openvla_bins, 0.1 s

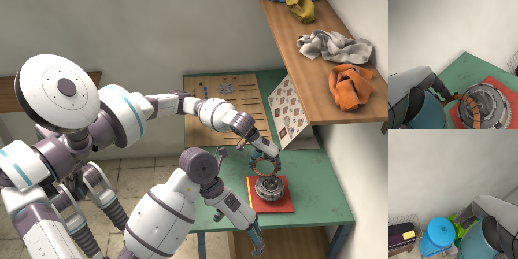R 120 286 983, 4 72 70, 75 44 -50, 119, tips 21 -14 152, 30 130 154, 6 130 155. L 314 161 1558, 4 71 70, -98 -10 15, 70, tips 21 3 154, 21 -118 156, 9 -56 78. Base. Camera 1351, -4 -72 -69

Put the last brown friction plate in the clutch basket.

128 128 128 128 128 128 255 128 128 128 128 128 128 128 128 128 132 138 123 127 133 133 118 128 128 128 128 128 128 128 128 128 128 128 128
